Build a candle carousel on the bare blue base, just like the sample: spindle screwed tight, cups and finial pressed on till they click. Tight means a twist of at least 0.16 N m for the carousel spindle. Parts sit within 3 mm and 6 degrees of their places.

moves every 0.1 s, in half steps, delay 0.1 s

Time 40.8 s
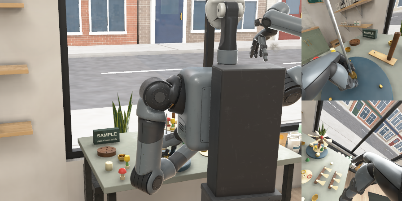C514 R619553675500600499482501598096t517487622i529606623m506607625r482607621e676535583 L515655639501591542600500497024t517476624i525436625m506435625r487460567e495639546

L497500500501534502500t500499500i500505500m500505500
L496500501500552500500t500499500i500505500m500500499
L494500502502576499500i500501500m500501500
L495500504502594499500t501484496i500506497m500507497r500500499e371448453
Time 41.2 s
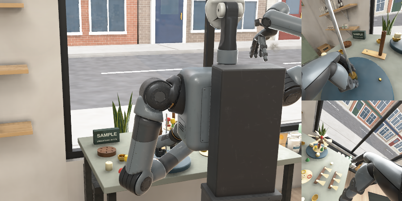C514 R619553675500600499482501598096t517487622i529606623m506607625r482607621e676535584 L514655639516591539591501459022t517477624i525439625m506437624r487460567e481635538

L497498502500602500500t502470490i499512495m500514494r500500497
L497498502500604500500t504461484i498519492m500518491e364410484
L497498502502604499500m500518491r500500497
L498498504502602499500i498519492m500519491r500500497
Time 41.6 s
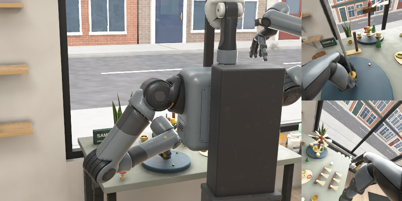C514 R618553675500600499482501598096t517487622i529606623m506607625r482607621e676535583 L515655639538591516537501407018t518473623i525440624m506438624r487460563e453617535

L500498503500594500500r500500497e396372565
L500498503499582498500t503465485r500500497
L500498503499576498500
L500498503500570500500m500520490r500499497
